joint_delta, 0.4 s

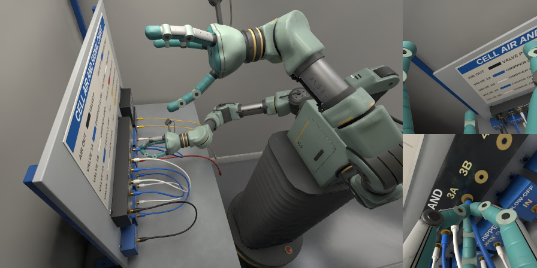R joints 58 26 -56 96 11 -73 -96, 743 -151 1062, 99 -1 -12, -12 0 -99, 1, tips 0 -5 146, 6 3 146, -11 5 146. L joints 139 11 -95 67 -138 82 -51, 655 40 1535, 98 0 -17, 0 -100 0, 142, tips 0 82 147, 71 -41 147, -71 -41 147. Torso joints 360. Base. Camera 675 392 1732, -20 -64 -74, -97 21 8

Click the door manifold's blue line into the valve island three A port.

R512494495470496526495552t500534471i460478453m542477455 L497499500495500497498500 B500500500
